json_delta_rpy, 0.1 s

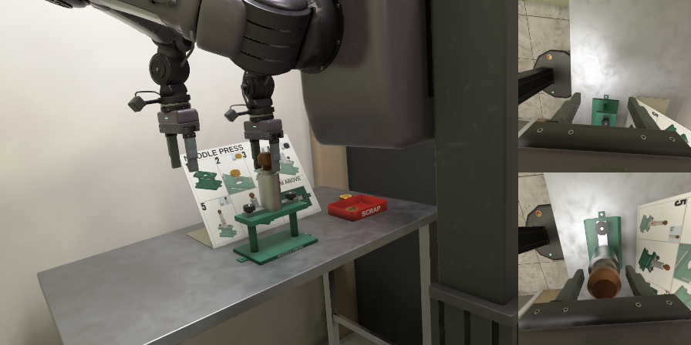R 474 -27 231, 0 1 -100, 100 1 0, 70. L 451 212 284, 1 0 -100, 100 1 1, 80. Base. Camera -367 558 421, 82 -54 -20, -57 -81 -11

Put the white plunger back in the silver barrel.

{"right": {"position": {"x": 0.1, "y": 0.1, "z": 17.0}}, "left": {"position": {"x": 0.3, "y": 0.0, "z": -0.1}}}
